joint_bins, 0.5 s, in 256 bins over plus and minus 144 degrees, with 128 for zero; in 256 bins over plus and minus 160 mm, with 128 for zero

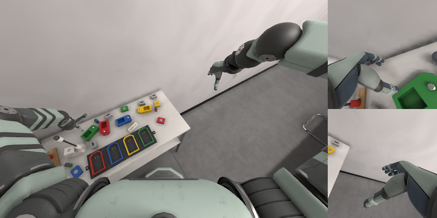R joints 151 41 46 112 58 -7 -23, 511 -223 1215, 0 0 -100, 100 0 0, 81, tips 13 -10 103, 18 89 104, 3 90 105, -11 90 102. L joints 110 52 4 82 26 17 8, 435 587 869, -1 0 -100, -44 -90 0, 70, tips 13 2 104, 20 -81 106, 5 -81 105, -9 -34 55. Torso joints 834. Base. Head 0 56. Camera 126 2 1555, 56 0 -83, 0 -100 0

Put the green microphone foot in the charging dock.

128 128 128 128 128 128 128 255 128 128 128 128 128 128 128 128 128 128 128 128 131 126 128 139 132 136 132 222 128 128 128 128 128 128 128 128 128 128 128 128 128 128 128 128 128 128
